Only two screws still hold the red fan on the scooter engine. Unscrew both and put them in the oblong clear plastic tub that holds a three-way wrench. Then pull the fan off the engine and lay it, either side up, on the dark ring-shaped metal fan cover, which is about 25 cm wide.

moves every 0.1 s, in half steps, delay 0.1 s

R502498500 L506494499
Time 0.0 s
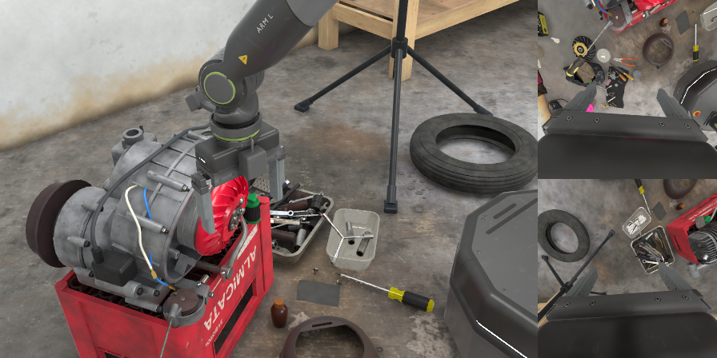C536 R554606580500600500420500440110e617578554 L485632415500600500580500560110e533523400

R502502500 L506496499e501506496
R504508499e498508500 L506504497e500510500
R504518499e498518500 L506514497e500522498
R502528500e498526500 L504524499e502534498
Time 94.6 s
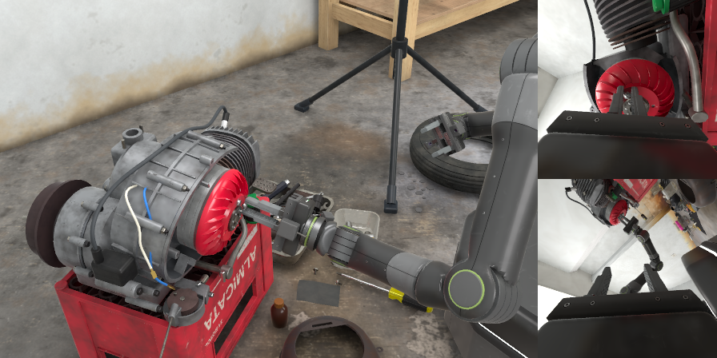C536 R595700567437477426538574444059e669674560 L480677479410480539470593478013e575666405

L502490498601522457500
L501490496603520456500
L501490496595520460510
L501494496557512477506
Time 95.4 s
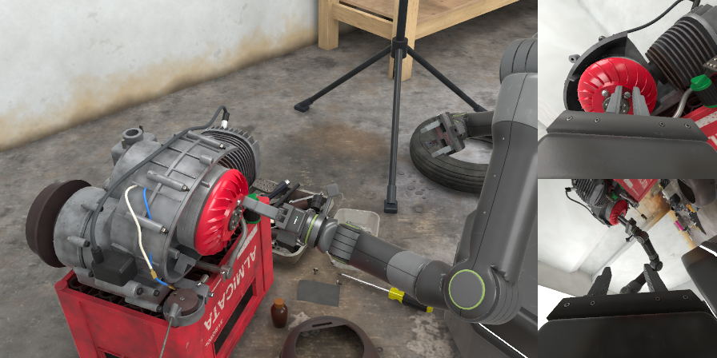C536 R595700567437477426538574444059e669674560 L480676478410480539510578562019e575665403

L500506502399478543500
L500506500399478543500
L500506500407480540489
L500502500441488525500
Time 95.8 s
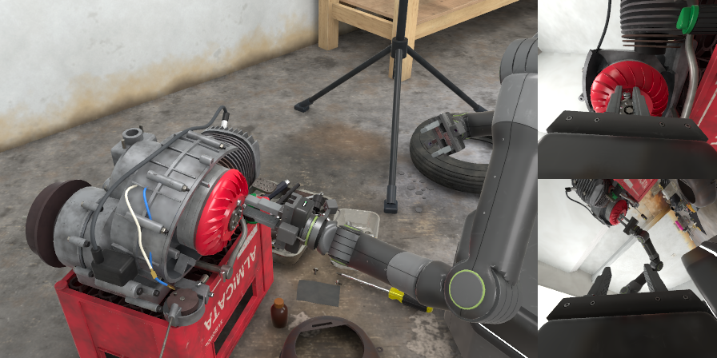C536 R595700567437477426538574444059e669674560 L480677479410481539476597492019e575666404

L500500500483498507500
L502496500538508484500
L502492500582518466495
L502490500599522457504
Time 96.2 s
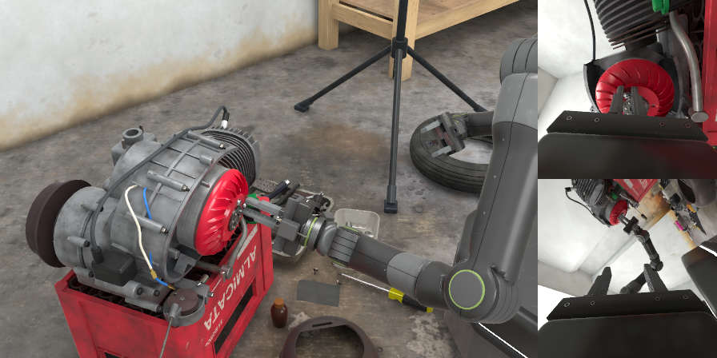C536 R595700567437477426538574444059e669674560 L480678479410480539470593478012e575666405

L502490498601522457500
L501490496603522456500
L499490496595520460510
L500494498559512475507
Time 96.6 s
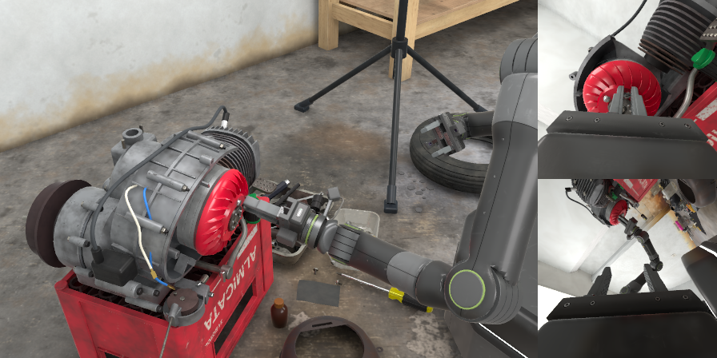C536 R595700567437477426538574444059e669674560 L480676478410480539505585552012e575665403

L502496500512502496500
L502500502458490518500
L501502504420482534500
L501504504403480541500
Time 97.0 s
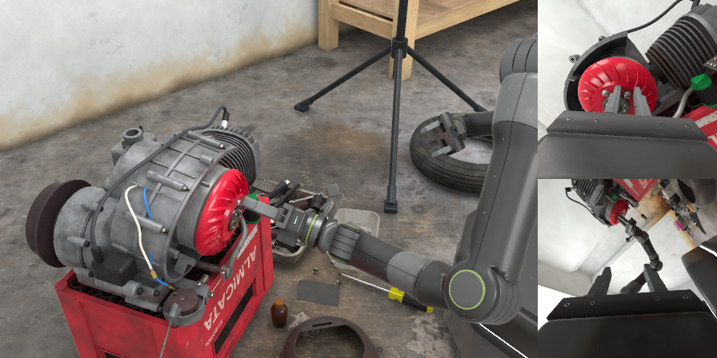C536 R595700567437477426538574444059e669674560 L480676478410480539510578562022e575665403

L500506502399480543500
L500506500399480543500
L500504500407480540500
L500502500443488525500
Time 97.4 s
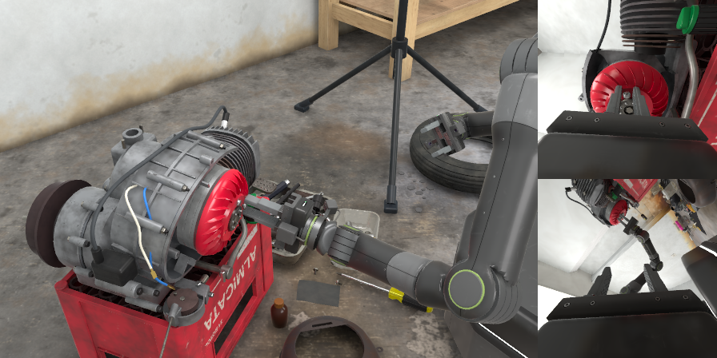C536 R595700567437477426538574444059e669674560 L480677479410481540476597492019e575666404

L500500500481496509500
hold
hold
L502498498498500500489
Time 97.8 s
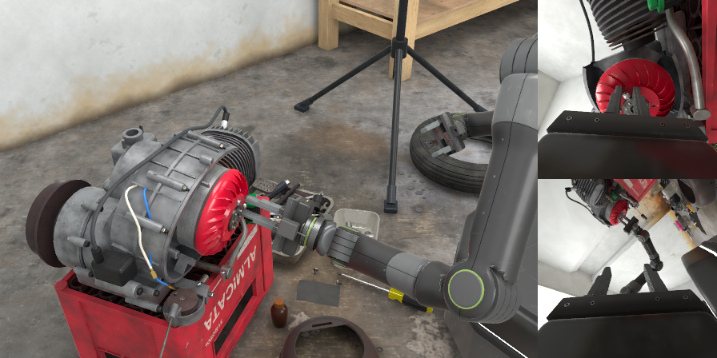C536 R595700567437477426538574444059e669674560 L480678479410481540466588467019e575666405

L502498498504500499500
L504494499542508484500
L504490501582518466500
L502490500599522457500
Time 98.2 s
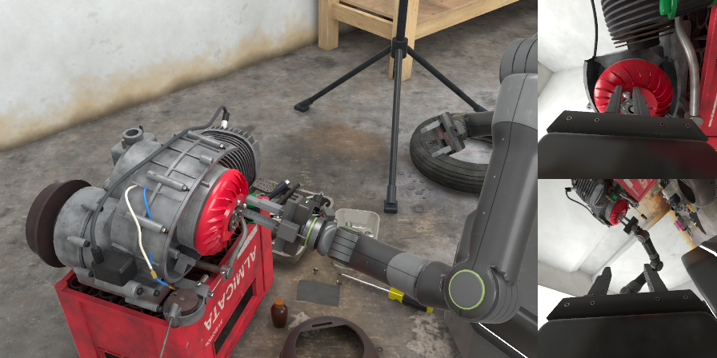C536 R595700567437477426538574444059e669674560 L480677479410480539474596488017e575666405

L502490498601522457500
L499490496601520457500
L499490496595520460507
L499494496559512475500
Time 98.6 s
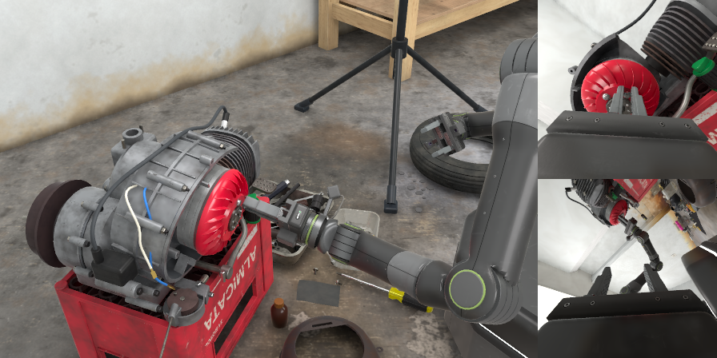C536 R595700567437477426538574444059e669674560 L480676478410481539509580560012e575665404

L500496500512502496500
L500500502458492518500
L503502504420484534500
L503504504403480543500
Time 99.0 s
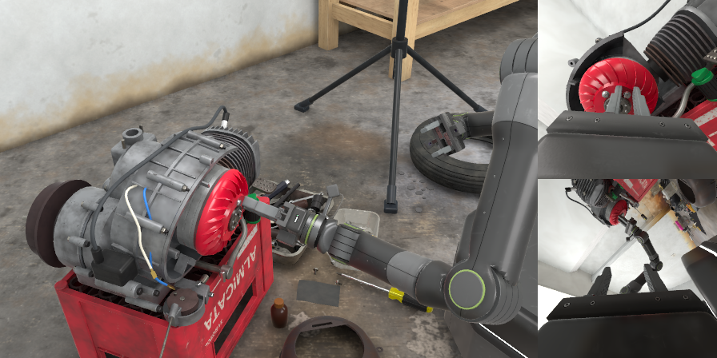C536 R595700567437477426538574444059e669674560 L480676478410481539506583555019e575665403

L500506502400478545500
L498506500399478543500
L500504500407480540489
L500502500441488525500
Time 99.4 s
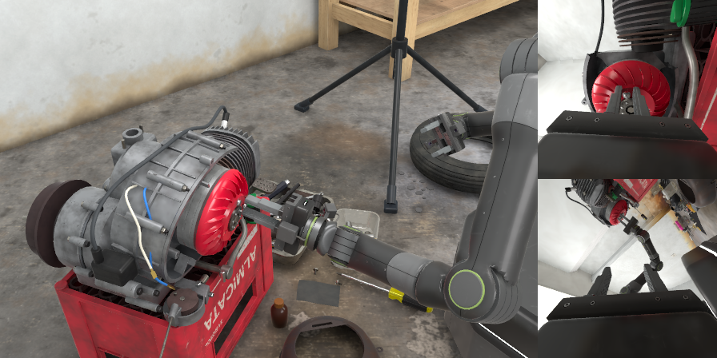C536 R595700567437477426538574444059e669674560 L480678479410481540472595483019e575666404

L500500500485496506500
L502496500538508484500
L502492500582516466500
L502490498599520457500
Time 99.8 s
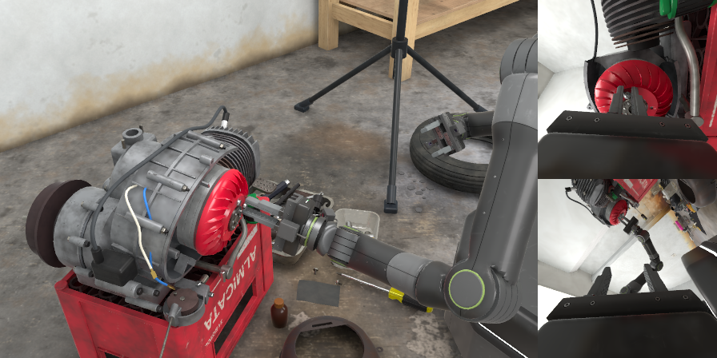C536 R595700567437477426538574444059e669674560 L480677479410480540473596487013e575666405

L502490498603522456495
L501490496603522456500
L499492494595520460510
L499494496557512475506
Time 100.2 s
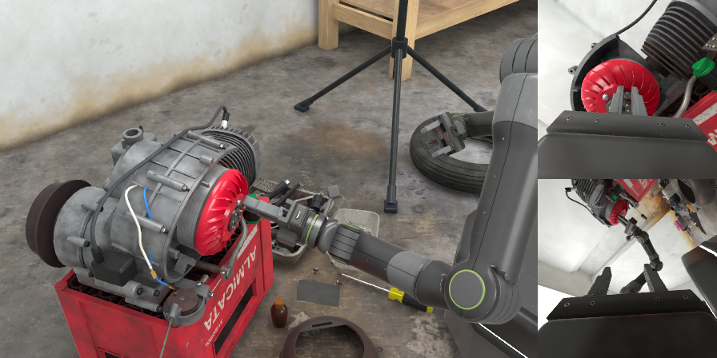C536 R595700567437477426538574444059e669674560 L480676478410481539509580560013e575665404

L500496498512502496500
L500500502460492518500
L503502504420482534500
L503504504401478543500
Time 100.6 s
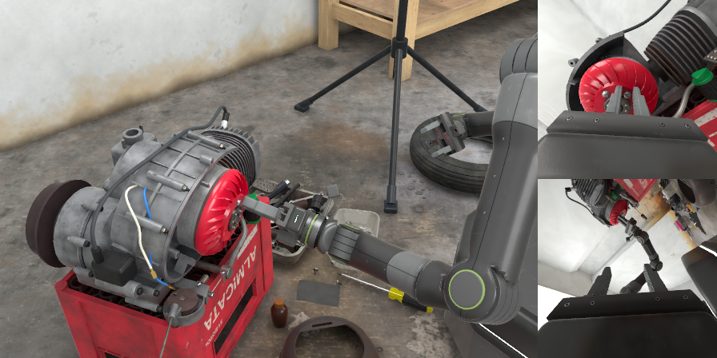C536 R595700567437477426538574445059e669674560 L480676478410480539506583556019e575665403

L500506502399480543500
L500506500399480543500
L500504500407480540489
L500502500441486525500
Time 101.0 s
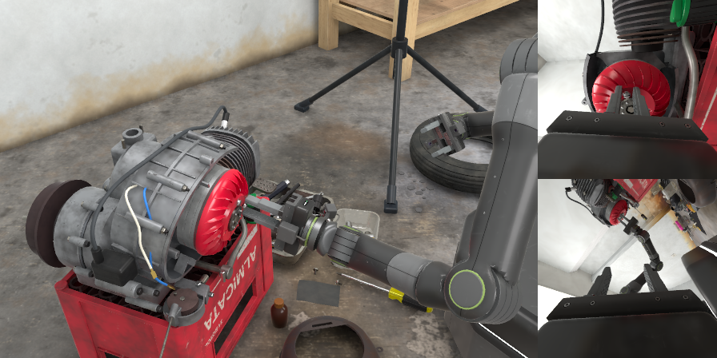C536 R595700567437477426538574444059e669674560 L480677478410481540472594483013e575666404

L500500500485496506500
L502496502538508484500
L502494502582518466495
L502492500599522457504
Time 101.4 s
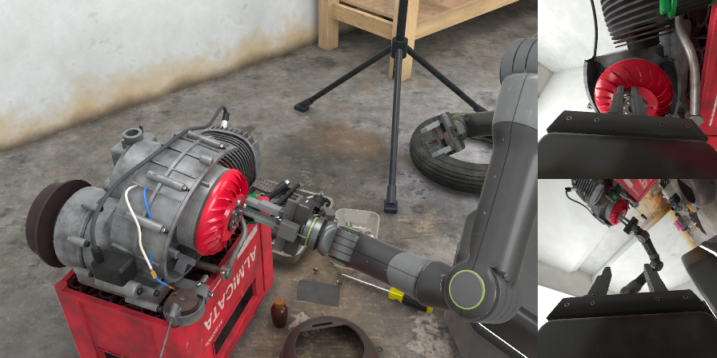C536 R595700567437477426538574444059e669674560 L480677479410480539473596487012e575666404

L502490500603522456500
L502490498603522456500
L499490496595520460510
L500492498557512477507
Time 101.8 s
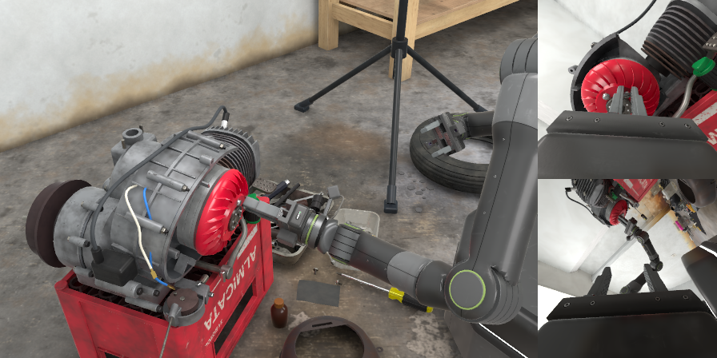C536 R595700567437477426538574444059e669674560 L480676478410481539509580560019e575665404

L502496500512502496500
L502500502460492518500
L503502504420484534500
L501506504403480541500
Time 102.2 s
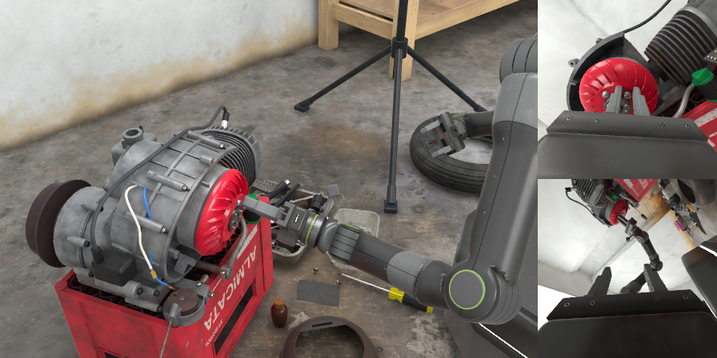C536 R595700567437477426538574444059e669674560 L480676478410480539506583556019e575665403

L500506502399478543500
L500506500399478543500
L500504498407480540489
L500502500441488525500
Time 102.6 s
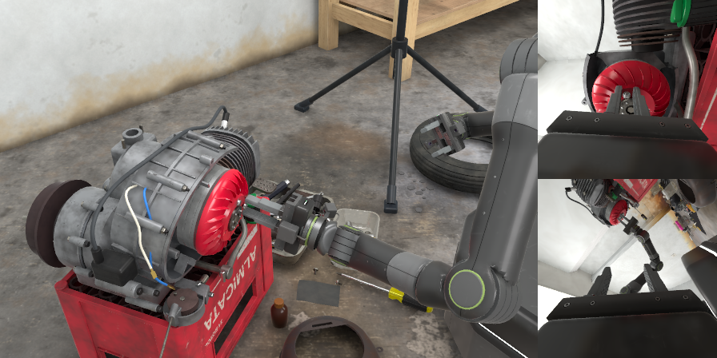C536 R595700567437477426538574444059e669674560 L480677479410481539472595483013e575666405

L500500500483498507500
L502496500538508484500
L502492500582516466495
L502490500601522457504
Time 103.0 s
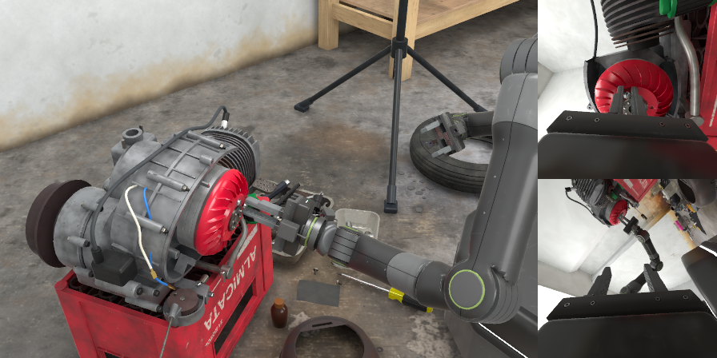C536 R595700567437477426538574444059e669674560 L480677479410480539473596487012e575666404

L502490498603522456500
L501490496601522457500
L501490496595520460510
L499494496559512475507
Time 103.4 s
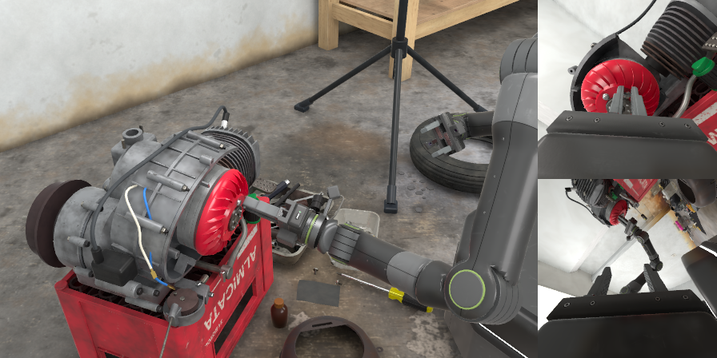C536 R595700567437477426538574444059e669674560 L480676478410481539509580560019e575665403

L500498500512502496500
L502500502458490518500
L503502504420482534500
L501504504403480543500
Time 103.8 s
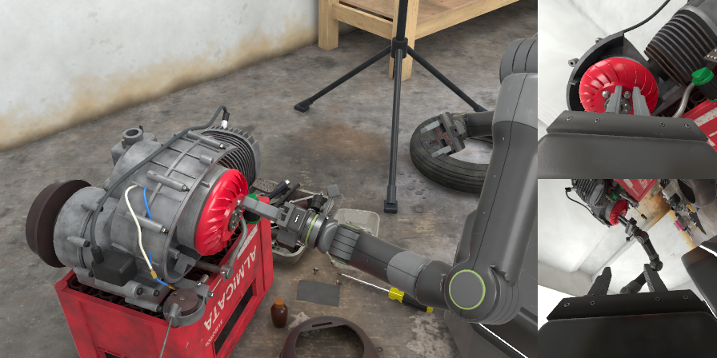C536 R595700567437477426538574444059e669674560 L480676478410481539506583556019e575665403

L501506504399480543500
L500506500399478543500
L500504498407480540500
L500502500443488525500
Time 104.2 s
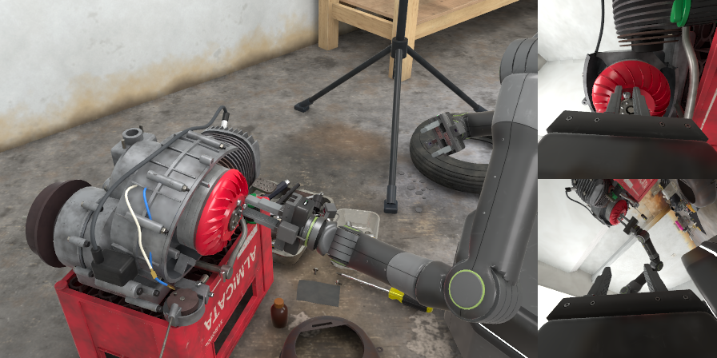C536 R595700567437477426538574444059e669674560 L480678479410480539472594483019e575666404

L500500500479496509500
L502498500
hold
L502498500502500500489
L502498500500500500500
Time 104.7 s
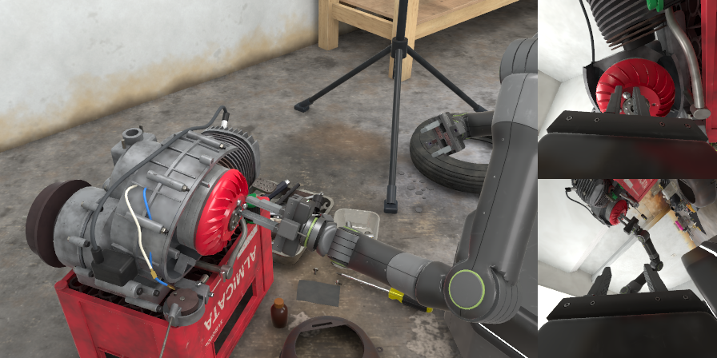C536 R595700567437477426538574444059e669674560 L480678479410481540466588466019e575666405

L502498500504500497500
L502494500540508484500
L502492500582518466500
L502490500601522457500
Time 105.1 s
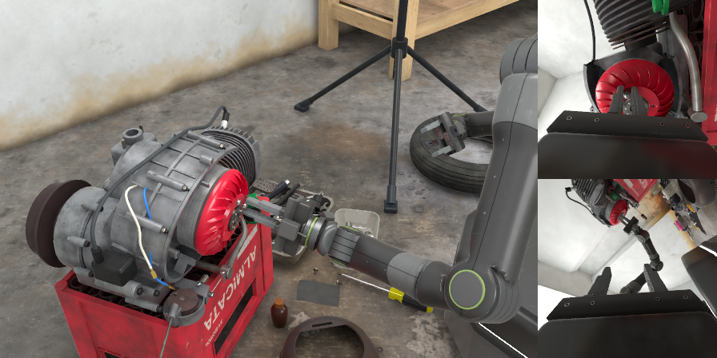C536 R595700567437477426538574444059e669674560 L480678479410480539470593478013e575666405

L502490498603522456495
L501490496603522456500
L499492496593520460510
L499494496557512475507
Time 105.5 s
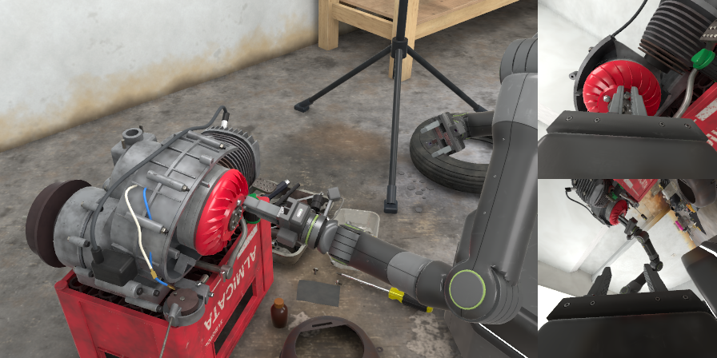C536 R595700567437477426538574444059e669674560 L480676478410480539505585553012e575665403

L500496498512502496500
L500500502460490518500
L503502504420482534500
L503504504401480543500
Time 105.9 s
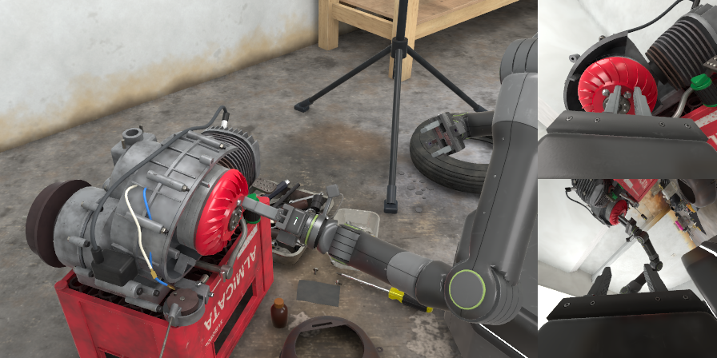C536 R595700567437477426538574444059e669674560 L480676478410480539510577562019e575665403

L500506502399478543500
L498506502399478543500
L500504500407480540489
L500502500441488525500
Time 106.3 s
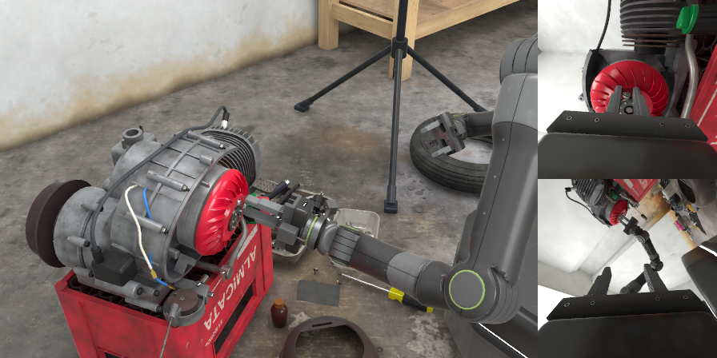C536 R595700567437477426538574444059e669674560 L480677479410481539476597492019e575666404

L502500500485496506500
L502496500538508484500
L504494499582518466495
L504492499599522457500
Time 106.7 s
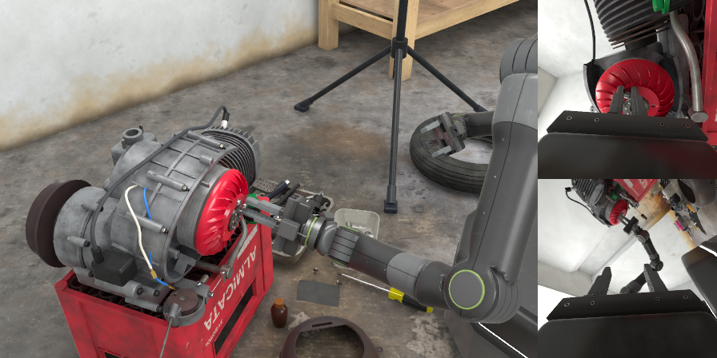C536 R595700567437477426538574444059e669674560 L480678479410480539470593478013e575666405

L502490498603522456500
L501490496603522456500
L501492496595520460510
L501494496557512475506
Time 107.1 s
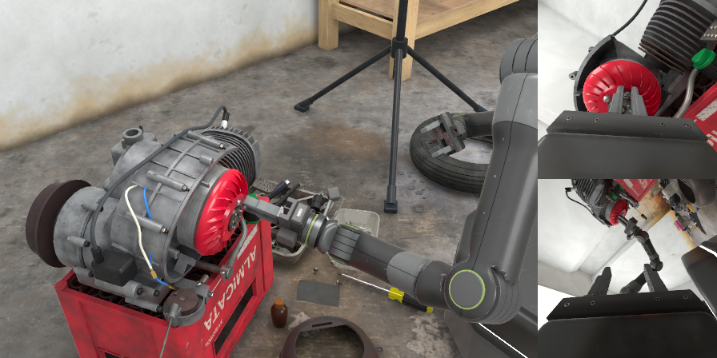C536 R595700567437477426538574444059e669674560 L480676478410480539504585553013e575665404

L502496498512502496500
L502500502460492518500
L503502504420482534500
L501504504401478543500
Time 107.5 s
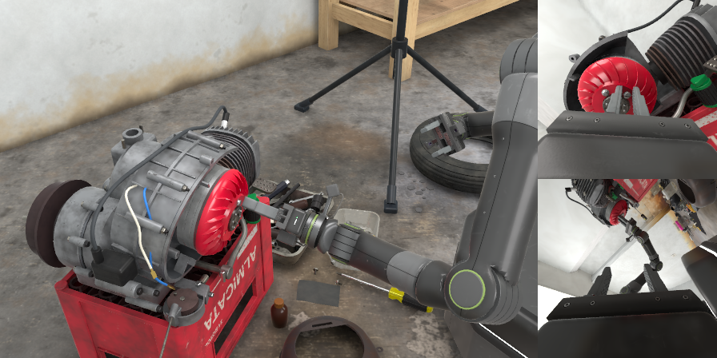C536 R595700567437477426538574444059e669674560 L480676478410480539510577563019e575665403

L500506502397480544500
L500506500399480543500
L500504500409480540489
L500502500441486525500
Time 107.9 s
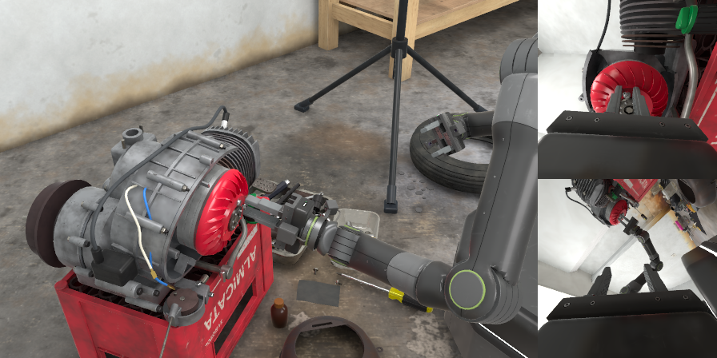C536 R595700567437477426538574444059e669674560 L480677479410481540476597492019e575666404

L500500500483496507500
L502496500538508484500
L502492500582518466495
L502490500601522457500
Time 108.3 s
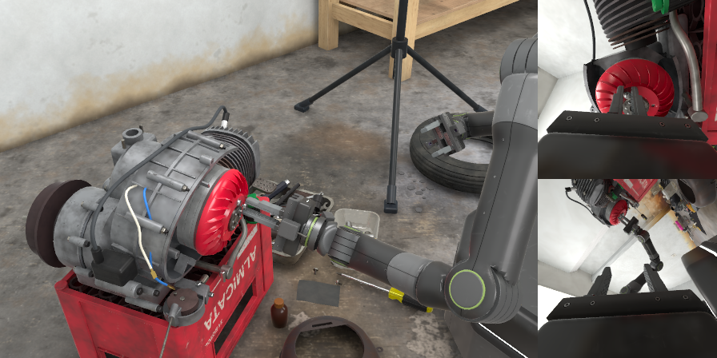C536 R595700567437477426538574444059e669674560 L480678479410481539470593478012e575666405

L502490498603522456500
L501490496603522456500
L499492496595520460510
L500494498557512477507
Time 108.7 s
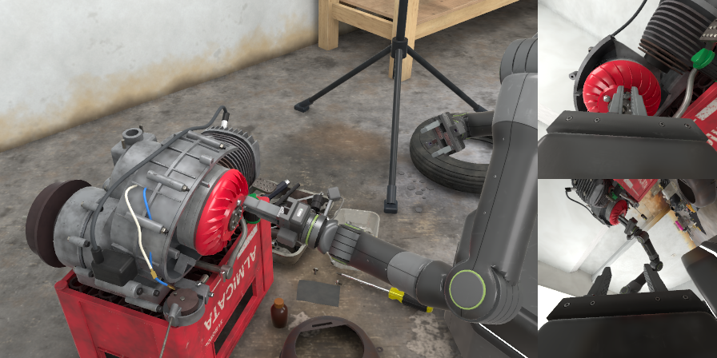C536 R595700567437477426538574444059e669674560 L480676478410481539505585553012e575665403

L500496500512502496500
L500500502460490518500
L503502504420482534500
L503504504403480541500
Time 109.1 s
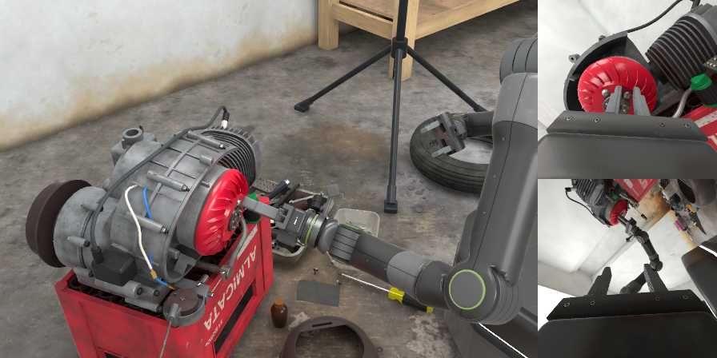C536 R595700567437477426538574444059e669674560 L480676478410480539510578562019e575665404

L500504502399480543500
L498506500399478543500
L500506500407480540489
L500502500441488525500
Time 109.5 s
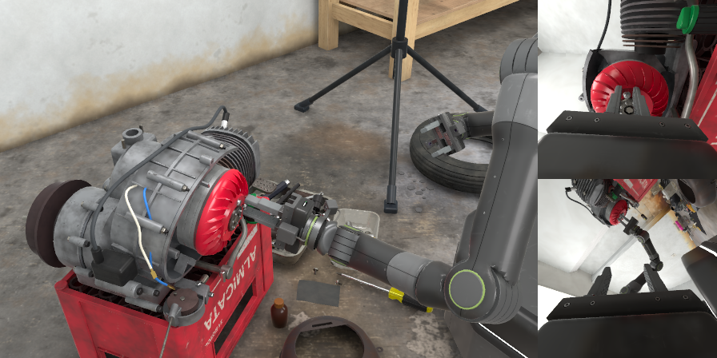C536 R595700567437477426538574444059e669674560 L480677479410481539476597492019e575666404

L502500500483498507500
L502496500538508484500
L504494499582516466495
L504492499599520457500
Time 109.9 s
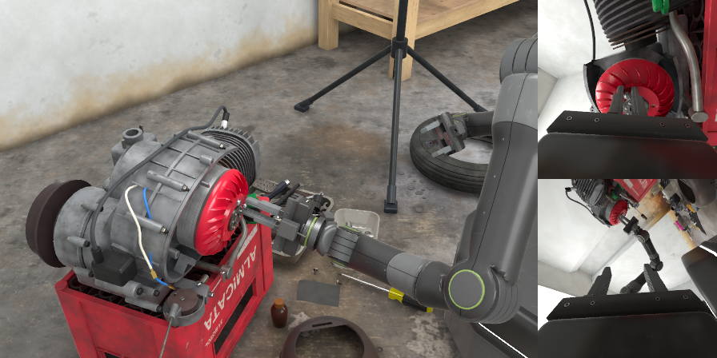C536 R595700567437477426538574444059e669674560 L480678479410481540470593478012e575666404

L504490497603522456500
L501490496603522456500
L501492496595520460510
L501494496557512477507
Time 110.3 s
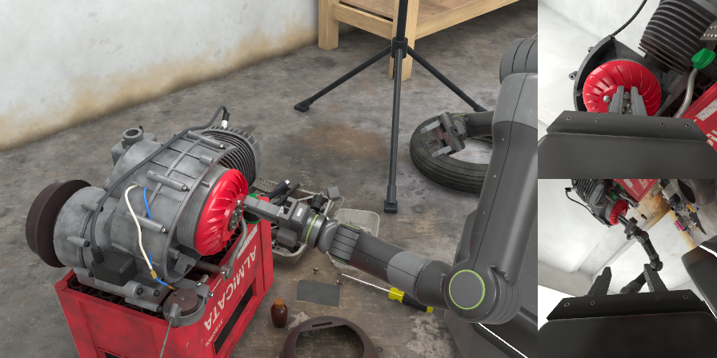C536 R595700567437477426538574444059e669674560 L480676478410481539505585553012e575665404

L502496498512502496500
L502500502460492518500
L501502504420484534500
L501504504403480543500
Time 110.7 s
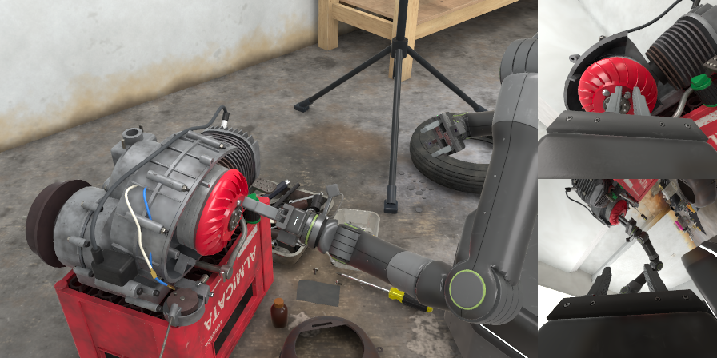C536 R595700567437477426538574444059e669674560 L480676478410480539510578562019e575665403

L500506502399478543500
L500506500399478543500
L500504500407480540500
L500502500443488525500
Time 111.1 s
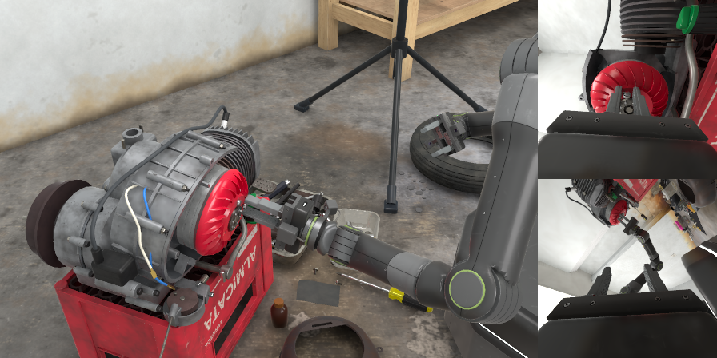C536 R595700567437477426538574444059e669674560 L480677479410481539476597492019e575666404

L500500500481496509500
hold
L502498500500500500500
hold
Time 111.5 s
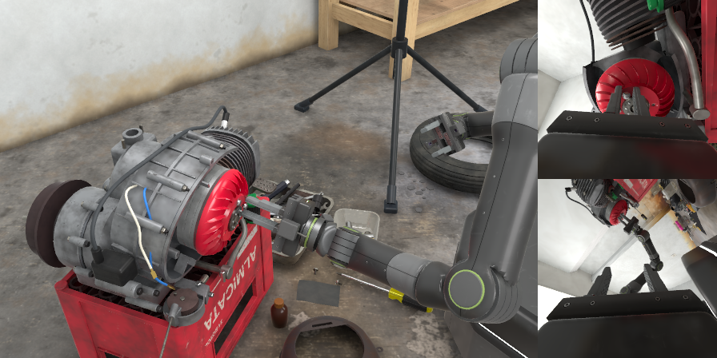C536 R595700567437477426538574444059e669674560 L480678479410481540466588467019e575666405

hold
L502498500498500500489
L502496500504500499500
L502494500542508484500
L502492502582518466500
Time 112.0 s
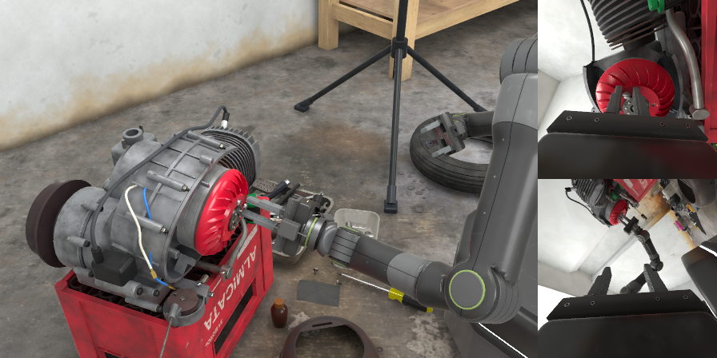C536 R595700567437477426538574444059e669674560 L480678479410481539468590471019e575666404

L504490499599522457500
L502490498601522457500
L501490496603520456500
L501492494595520460506
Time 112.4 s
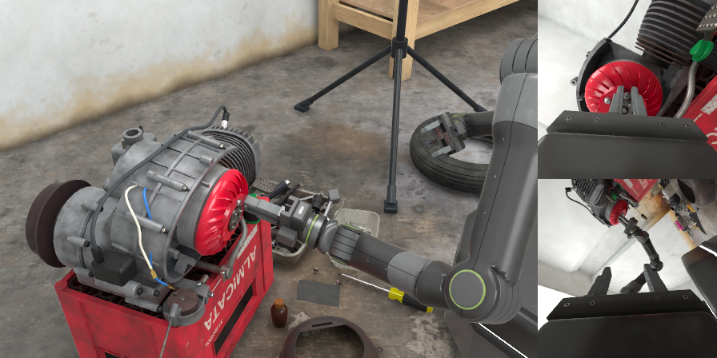C536 R595700567437477426538574444059e669674560 L481676479410480539500590544012e575666404

L499494496557512475500
L500496498512502496500
L500500502460492518500
L503502504420482534500
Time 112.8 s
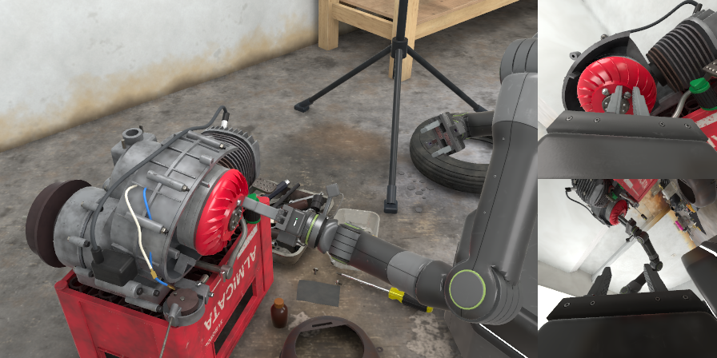C536 R595700567437477426538574444059e669674560 L480676478410480539514572568018e575665403

L503504504401478543500
L500506502397478544500
L498506500399480543500
L500506500407482540489
